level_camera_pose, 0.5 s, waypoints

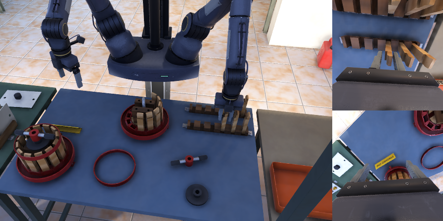R -384 684 870, 0 100 1, 80 1 -60, 100. L 258 842 808, 0 100 0, 99 0 -15, 30. Base. Camera 931, 0 70 71, 100 0 0
R404671467500600501580501440100 L564711452500600500599500485030 B500500500

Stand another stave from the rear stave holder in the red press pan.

L564710452500600500599500485000
